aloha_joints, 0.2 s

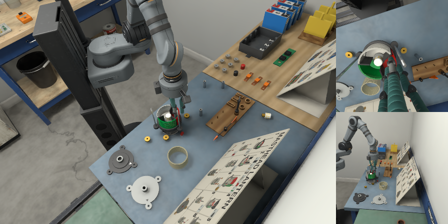R joints 7 69 24 118 -11 44 125, 289 -332 940, 0 0 -100, 54 84 0, 23. Torso joints 775. Base. Camera 193 -894 1667, 6 62 -78, 96 -25 -12
[0.127, 1.212, 0.426, 2.063, -0.200, 0.759, 2.184, 0.18, 0.775, 0.000, 0.000, 0.000]

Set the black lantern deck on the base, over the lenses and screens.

[0.143, 1.193, 0.365, 2.042, -0.227, 0.854, 2.159, 0.18, 0.775, 0.000, 0.000, 0.000]
